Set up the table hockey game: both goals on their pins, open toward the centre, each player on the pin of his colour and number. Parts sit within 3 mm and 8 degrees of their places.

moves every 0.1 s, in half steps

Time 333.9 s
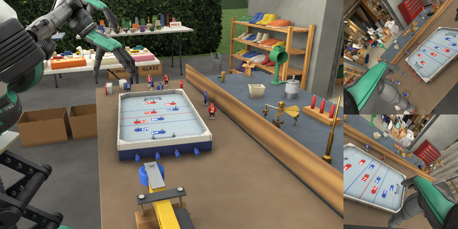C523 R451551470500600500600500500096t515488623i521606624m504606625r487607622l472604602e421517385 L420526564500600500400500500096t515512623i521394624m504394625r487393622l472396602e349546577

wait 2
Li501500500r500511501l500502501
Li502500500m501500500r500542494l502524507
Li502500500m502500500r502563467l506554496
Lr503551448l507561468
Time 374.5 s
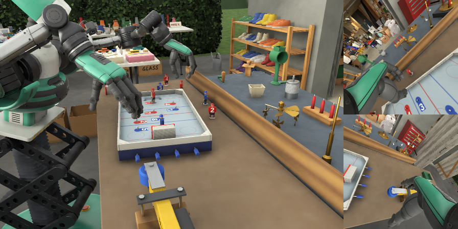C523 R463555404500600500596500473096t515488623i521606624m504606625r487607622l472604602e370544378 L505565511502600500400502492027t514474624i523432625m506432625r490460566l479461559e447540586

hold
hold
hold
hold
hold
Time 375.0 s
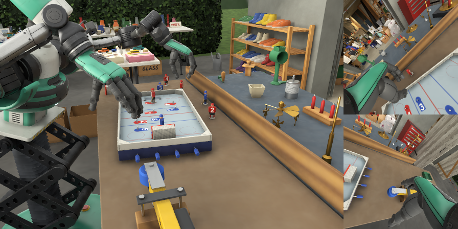C523 R463555404500600500596500473096t515488623i521606624m504606625r487607622l472604602e370544378 L505565511502600500400502492027t514474624i523432625m506432625r490460566l479461559e448540586

hold
R493496493500502500500 L500502514
R488494482500504500500 L500506532500502500500
R480490471500508500500 L500512557500506500500
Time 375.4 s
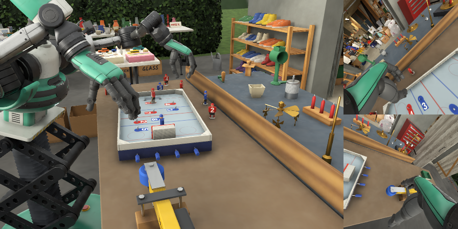C523 R462554401500600500596500471096t515488623i521606624m504606625r487607622l472604602e368544378 L505566516502600500400502494027t514474624i523432625m506432625r490460566l479461559e446540589

R476492467500512500500 L500516577500508500500
R481502473498510500500 L500520603500512502500
R488510484498506500500 L502524619500514502500e439518595
R495508495 L503528630500516502500e427516593
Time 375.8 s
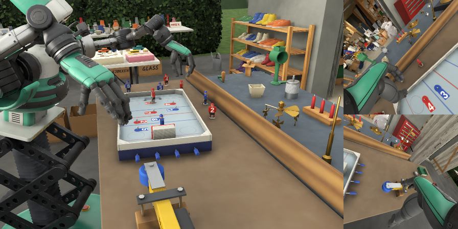C523 R458555396500600500594500465096t515488623i521606624m504606625r487607622l472604602e364546378 L506571538501600499400501503027t514474624i523432625m506432625r490460566l479461559e437545607

L502528632500516502500e422516584
L501526631500516500500e420514572
L501528629502514500500e421512562
L503526630502514500500e425506550
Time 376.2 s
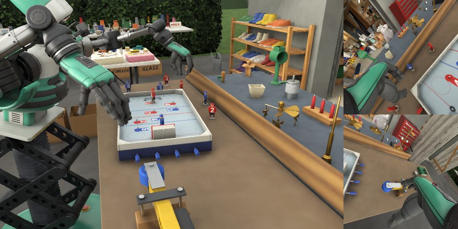C523 R458555396500600500594500465096t515488623i521606624m504606625r487607622l472604602e364546378 L506577567501600500401501514027t514474624i523432625m506432625r490460566l479461559e419548623

L503532628500516502500
L503526615500514500500
L501526599502512500500
L502522577502508500500
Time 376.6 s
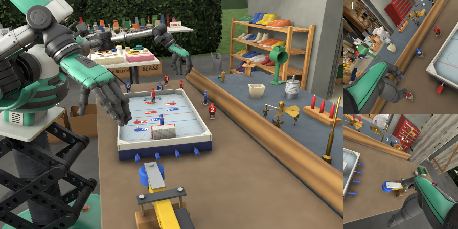C523 R458555396500600500594500465096t515488623i521606624m504606625r487607622l472604602e364546378 L506583590500600500403500524027t514474624i523432625m506432625r490460566l479461559e407549629

L502520559500506500500
L501518538
L499516524
L499514510
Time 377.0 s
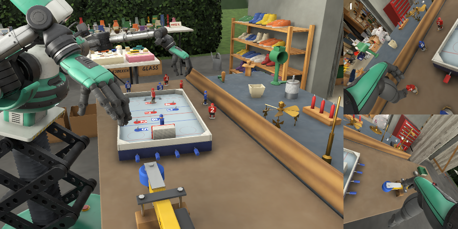C523 R458555396500600500594500465096t515488623i521606624m504606625r487607622l472604602e364546378 L506587598500600500404500526027t514474624i523432625m506432625r490460566l479461559e404549631

L500510502
hold
hold
hold
L500506498
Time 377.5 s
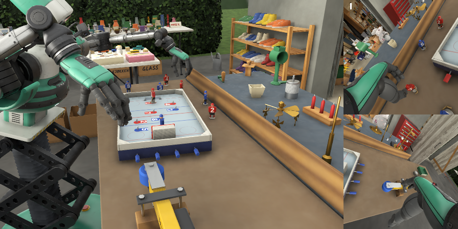C523 R458555396500600500594500465096t515488623i521606624m504606625r487607622l472604602e364546378 L506588598500600500403500526027t514474624i523432625m506432625r490460566l479461559e403550631

L500514498
L500524498
L498532498
L498536498
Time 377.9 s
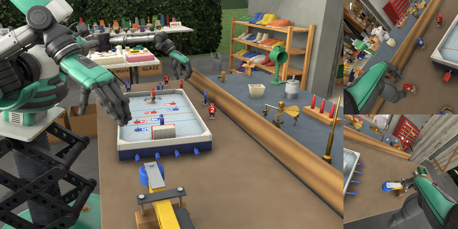C523 R458555396500600500594500465096t515488623i521606624m504606625r487607622l472604602e364546378 L506593597500600500403500526027t514474624i523432625m506432625r490460566l479461559e403550631

L500534500500502500500t501498500i501503500m500502500
L500530500t501496500i501505500m500504500
L500522500500500500500t500496500
L500514500t500496500i500505500m500504500
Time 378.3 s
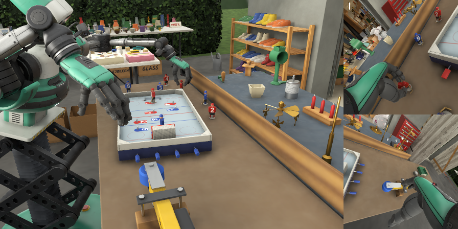C523 R458555396500600500594500465096t515488623i521606624m504606625r487607622l472604602e364546378 L507599597500600500404500527020t515471624i524436625m506435625r490460566l479461559e403551631

L500506500t500497500i500505500m500504500
Lt500497500i500505500m500504500
Lt500496500i500505500m500504500
Lt500496500i500505500m500504500
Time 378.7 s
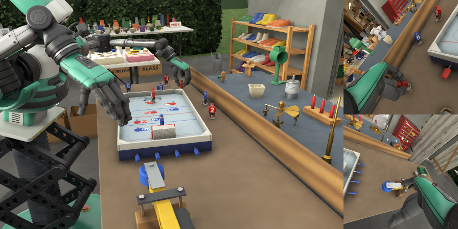C523 R458555396500600500594500465096t515488623i521606624m504606625r487607622l472604602e364546378 L507600597500600500404500527012t515468624i524442626m506440625r490460566l479461559e403552631

Lt500501500i499501500m500504500
Lt500496499i499503499m500501500
Lt501488496i498506498m500503498r500500498l500499498
L500498500t502480493i498509496m500506496r500500497
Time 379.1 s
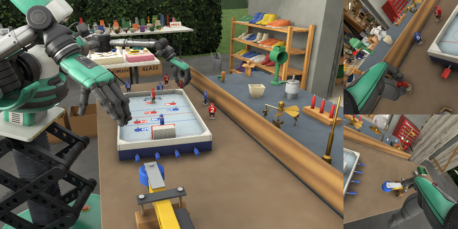C523 R458555396500600500594500465096t515488623i521606624m504606625r487607622l472604602e364546378 L507600597500600500404500527010t515467624i524443626m506442625r490460565l479461559e403551631

L498486500t502479493i498510496m500508496r500500497l501500497
L498470498r500500497l501500498
L494452483500506500500t503481493r500500497l501499498
L487440462500514500500i498511496m499509496r500500497l500500498
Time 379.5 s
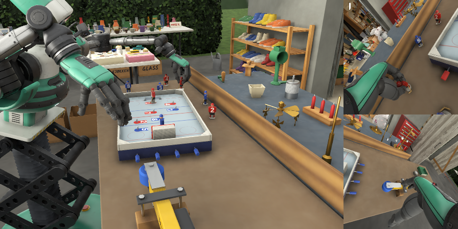C523 R458555396500600500594500465096t515488623i521606624m504606625r487607622l472604602e364546378 L506594596500600500404500528008t515465624i524443625m507442625r490460562l479460556e403551631

L477436434500520500500r500500497l500500498
L470436411500524500500
L464442394500526500500r500499497l500499498e523486491
L461450388500528502500
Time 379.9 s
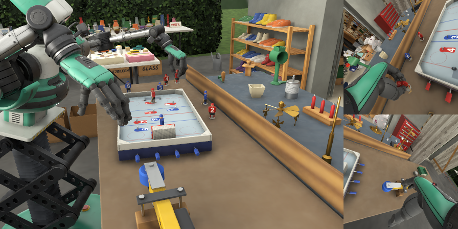C523 R458555396500600500594500465096t515488623i521606624m504606625r487607622l472604602e364546378 L500581578500600500410500544008t515465624i524443626m506442625r490460559l479460553e406549630

L459456386500528502500
L459462386500528502500r499499499l500499499
L459462384498528500500
L459464382498528500500
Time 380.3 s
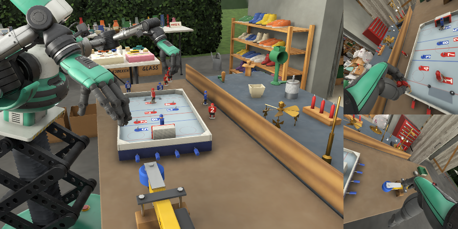C523 R458555396500600500594500465096t515488623i521606624m504606625r487607622l472604602e364546378 L491572553500600500421500562008t515465624i524443626m506442625r490459557l478459552e415548626

L457472381500528500500r500498499l500499499e555490465
L457478381500528500500e558488457
L459488382498528502500e559492451
L461500386498526502500
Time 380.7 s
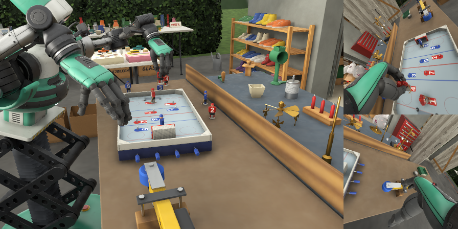C523 R458555396500600500594500465096t515488623i521606624m504606625r487607622l472604602e364546378 L482568527500600501436500577008t515465624i524443626m506442625r490457556l478458551e428546616

L465518402498524500500
L472534424498520500500
L482544453500514500500
L489546476500510500500
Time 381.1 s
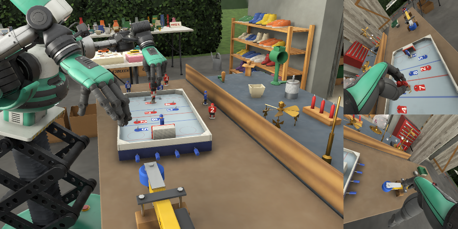C523 R458555396500600500594500465096t515488623i521606624m504606625r487607622l472604602e364546378 L477574510500600501448499586008t515465624i524443626m506442625r490457556l478458551e436548608

L495540491498506500500
L498528498
L500516500
L500510500
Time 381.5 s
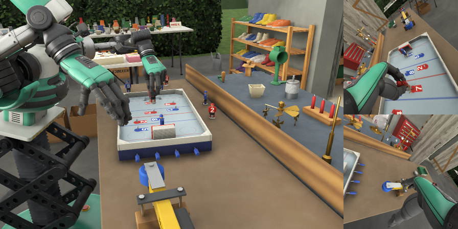C523 R458555396500600500594500465096t515488623i521606624m504606625r487607622l472604602e364546378 L476581509500600500451500587008t515465624i524443626m506442625r490457556l478458551e436551608

hold
hold
hold
L500506502498500500500
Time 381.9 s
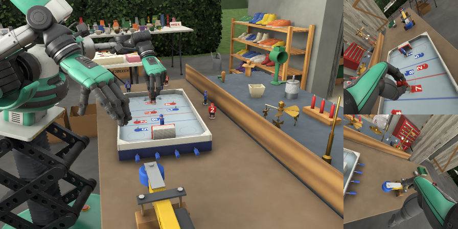C523 R458555396500600500594500465096t515488623i521606624m504606625r487607622l472604602e364546378 L476581509500600500450500587008t515465624i524443626m506442625r490457556l478458551e436551608

L500514502
L498518502498500500500
L500518502496500499500e493502507
L500518502
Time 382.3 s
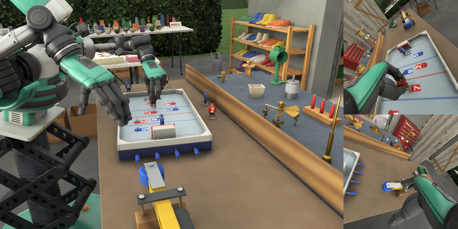C523 R458555396500600500594500465096t515488623i521606624m504606625r487607622l472604602e364546378 L476585509500600497450502587008t515465624i524443626m506442625r490457556l478458551e434553609

L500514500
L498514500
L498514500
L500514500
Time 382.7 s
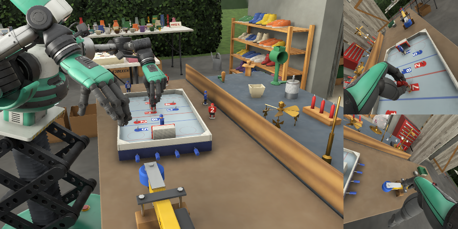C523 R458555396500600500594500465096t515488623i521606624m504606625r487607622l472604602e363546378 L476588509500600497450502587008t515465624i524443626m506442625r490457556l478458551e434554610

L500514500
L500512500
L498508500
hold
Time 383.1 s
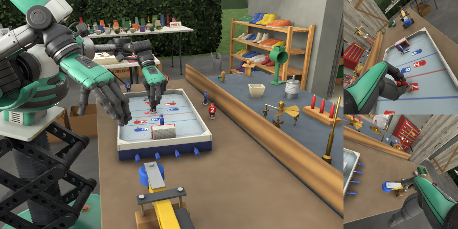C523 R458555396500600500594500465096t515488623i521606624m504606625r487607622l472604602e363546378 L476590509500600497450503587008t515465624i524443626m506442625r490457556l478458551e434555610

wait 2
Lt501491497i499505498m500504498
Lt500499500i500500501m500501500
Lt500501500i500499500m500499500
Lt500501500i500498500m500498500
L500502502t500502500i500498499m500498500
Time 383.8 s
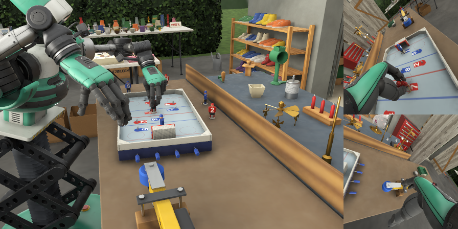C523 R458555396500600500594500465096t515488623i521606624m504606625r487607622l472604602e363546378 L476591509500600497450503587011t514467624i524442626m506440625r490457556l478458551e434555610

Lt500502500i500497500m500497500
L500498500t501508500i500490500m500492500r500501504l501502502
Lt501506500i500491500m500493500l500501502
Lr500502507l500501504
